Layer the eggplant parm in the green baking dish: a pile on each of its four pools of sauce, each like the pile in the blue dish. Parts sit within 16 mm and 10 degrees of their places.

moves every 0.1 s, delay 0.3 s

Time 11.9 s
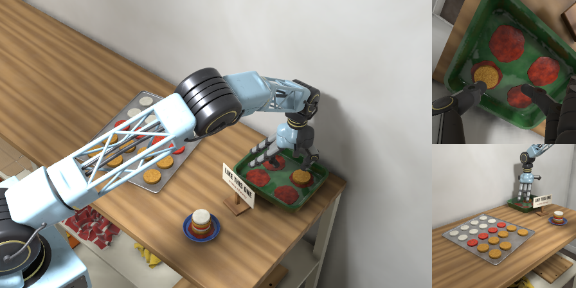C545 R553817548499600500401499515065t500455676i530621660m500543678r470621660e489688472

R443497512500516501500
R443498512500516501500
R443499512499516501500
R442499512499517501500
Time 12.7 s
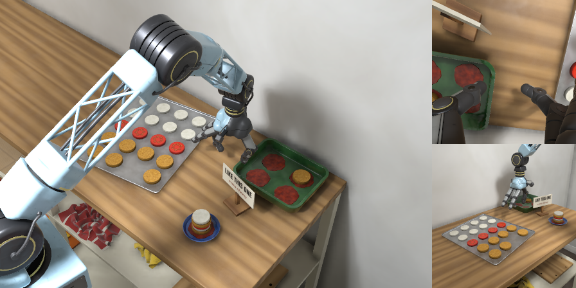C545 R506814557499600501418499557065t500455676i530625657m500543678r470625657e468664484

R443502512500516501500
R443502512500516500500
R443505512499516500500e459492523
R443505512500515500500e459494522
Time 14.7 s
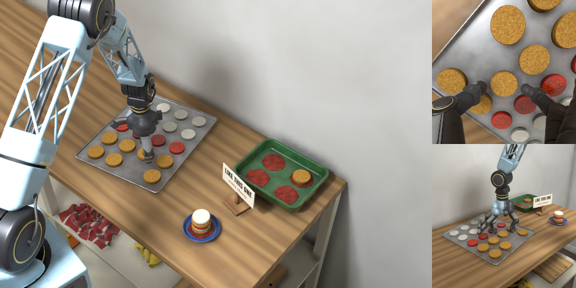C545 R437826571500600501471499596064t500456676i530625657m500542678r470625657e422658511

Rt500500499i500494505m500498499r500494505
Ri500493506r500493506
R500496500i500493505r500493505
R501489499t500503500i500494504m500495500r500494504
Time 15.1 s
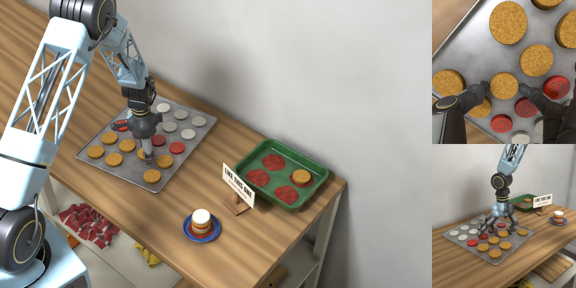C545 R437828571500600501471499596053t500461676i530625657m500537679r470625657e422659512

R508480500t500504500i500496503r500496503
R519476501i500498502r500498502
R534477502500501500500
R547482501m500496499
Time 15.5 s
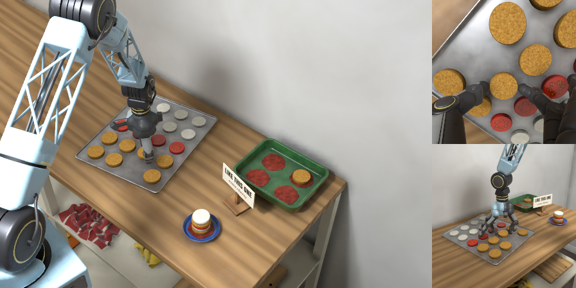C545 R437826571500600501471499596053t500460676i530616664m500537678r470616664e422658511

R554487499i500499501r500499501
R556491497
R556493494500501500500
R555494492
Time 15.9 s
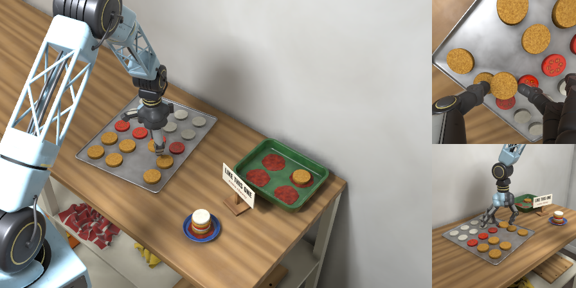C545 R449817571500600501472499596052t500462676i530614666m500537678r470614666e428654506

R555495489500501500500
R555497487500501500500
R554497485
R553498483
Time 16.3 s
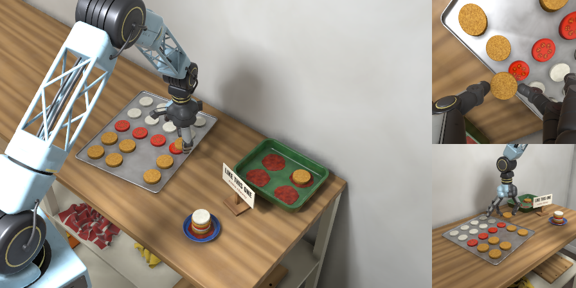C545 R472814570500600501472499596051t500462676i530613666m500536678r470613666e441657501

R552498480501501499500
R552499478
R551499476500501500500e523509485
R550500474500501500500
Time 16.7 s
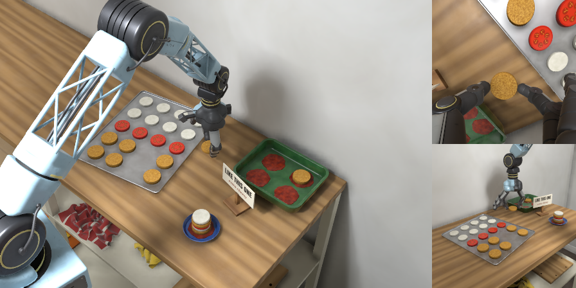C545 R494813564499600501473499596051t500462676i530613666m500536678r470613666e453660495

R549501472
R548501470500501499500
R546501468
R545502467
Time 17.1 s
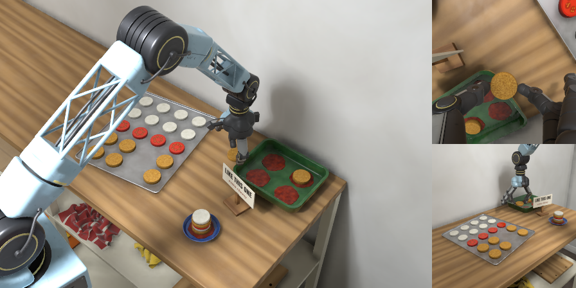C545 R515813555499600502474498597051t500462676i530613666m500536678r470613666e463664488

R544503466500501500500
R543503465
R538503469
R532503475
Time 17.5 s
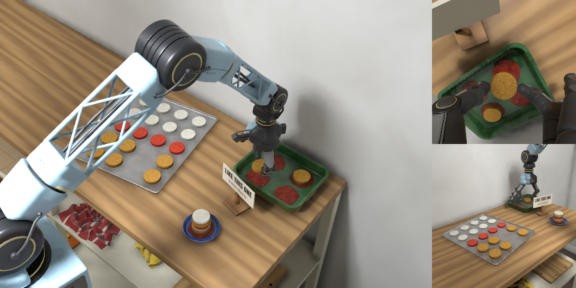C545 R534813543500600502475498597051t500462676i530613666m500536678r470613666e473667480

R520503485
R508501494
hold
hold
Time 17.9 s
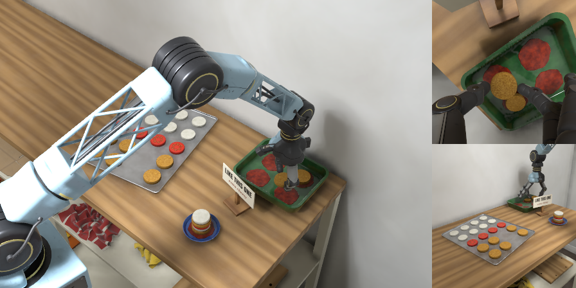C545 R550815530500600502476498597051t500462676i530613666m500536678r470613666e481672473

R500517500
R500532500
R499532500
R500518500i500501499r500501499
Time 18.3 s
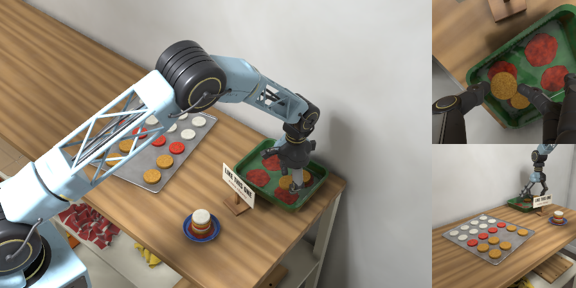C545 R552815529500600502476498597051t500462676i530613666m500536678r470613666e482673472

R499506499t500501500i500500499m500499500r500500499
R499504500t500499500i500500501m500501500r500500501
R500502500
Rt500499500m500501500
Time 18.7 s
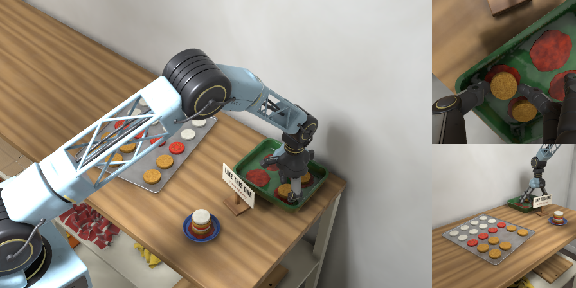C545 R552826529500600501476499597051t500462676i530613666m500536678r470613666e485680474

Rt500498500m500501500
R500500500t500496500m500503500
Rt500494500i500504497m500506500r500504497
R500495500i500508494r500508494
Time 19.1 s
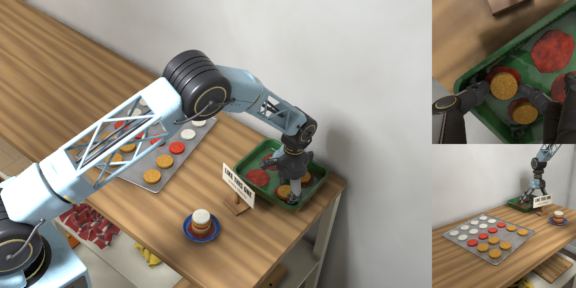C545 R552827529500600502476498597053t500461676i530613666m500537678r470613666e485680474

R500487500t500501500i500511491m500499500r500511491
R494481506t500505500m500495500
R486481516500498500500
R474484527500497500500t500505500m500495500
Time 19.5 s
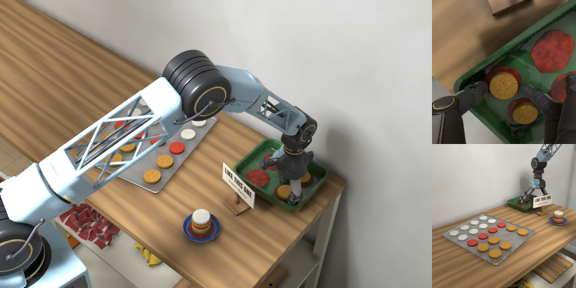C545 R552826529500600502476498597062t500456676i530617664m500542678r470617664e485680474

R465488535500497500500t500502499m500497499
R457491537500497500500t500501500m500499500
R453494536499496500500t500501500m500499500
R451495533499496500500t500504499i500501499m500494499r500501499
